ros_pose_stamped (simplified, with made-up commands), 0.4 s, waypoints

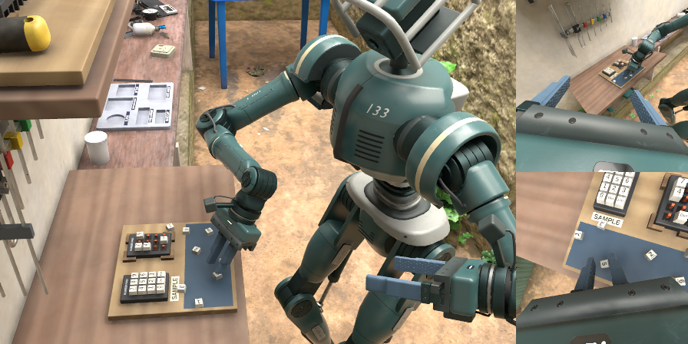R 457 5 62, 52 7 -85, 14 -99 0, 25. L 355 388 357, 52 -80 -30, -82 -37 -44, 110. Base. Camera 766 733 900, -39 -70 -60, -88 47 3
right_pose: {position: {x: 0.4571, y: 0.0052, z: 0.0624}, orientation: {x: -0.959, y: -0.066, z: -0.273, w: 0.018}}
right_gripper: {position: 0.0255}
left_pose: {position: {x: 0.3546, y: 0.3884, z: 0.3571}, orientation: {x: 0.600, y: -0.540, z: 0.571, w: 0.150}}
left_gripper: {position: 0.1100}
base: {forward: 0.0000, left: 0.0000, turn_left: 0.000}

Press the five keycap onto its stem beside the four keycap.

right_pose: {position: {x: 0.4570, y: 0.0051, z: 0.0412}, orientation: {x: -0.960, y: -0.065, z: -0.273, w: 0.018}}
left_pose: {position: {x: 0.3547, y: 0.3884, z: 0.3569}, orientation: {x: 0.600, y: -0.540, z: 0.571, w: 0.150}}
base: {forward: -0.0001, left: -0.0001, turn_left: 0.000}
